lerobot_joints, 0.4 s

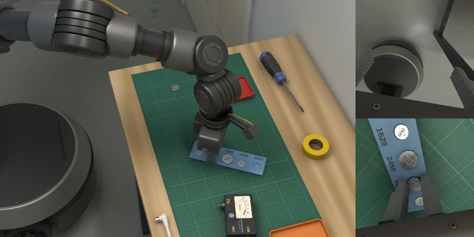R joints -54 137 15 68 -52 41 -35, 547 -599 20, 0 0 -100, -54 -84 0, 19. L joints 127 -19 -130 76 -44 45 -168, 521 -83 65, 0 0 -100, 0 -100 0, 110. Torso joints 569. Camera 286 -1301 1054, 16 61 -77, 96 -26 -1
{"right_j1.pos": -53.8, "right_j2.pos": 137.0, "right_j3.pos": 14.9, "right_j4.pos": 68.2, "right_j5.pos": -52.0, "right_j6.pos": 40.8, "right_j7.pos": -35.3, "right_grip.pos": 17, "left_j1.pos": 126.5, "left_j2.pos": -19.1, "left_j3.pos": -129.9, "left_j4.pos": 76.1, "left_j5.pos": -44.0, "left_j6.pos": 44.9, "left_j7.pos": -168.3, "left_grip.pos": 100, "t1.pos": 569.4}

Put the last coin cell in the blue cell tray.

{"right_j1.pos": -53.8, "right_j2.pos": 137.0, "right_j3.pos": 14.9, "right_j4.pos": 68.2, "right_j5.pos": -52.0, "right_j6.pos": 40.8, "right_j7.pos": -35.3, "right_grip.pos": 31, "left_j1.pos": 126.5, "left_j2.pos": -19.1, "left_j3.pos": -129.9, "left_j4.pos": 76.1, "left_j5.pos": -44.0, "left_j6.pos": 44.9, "left_j7.pos": -168.3, "left_grip.pos": 100, "t1.pos": 569.4}
